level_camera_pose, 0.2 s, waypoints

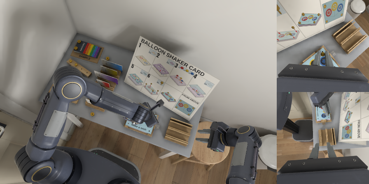R 309 923 144, -47 87 17, 34 1 94, 27. L 119 1038 261, 38 91 19, 45 0 -90, 14. Base. Camera 1109, 4 94 35, 100 -4 0
R577731286453587517534501594027 L530759315538591519545500410014 B500500500

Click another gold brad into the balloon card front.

L531761316538591519545500410000
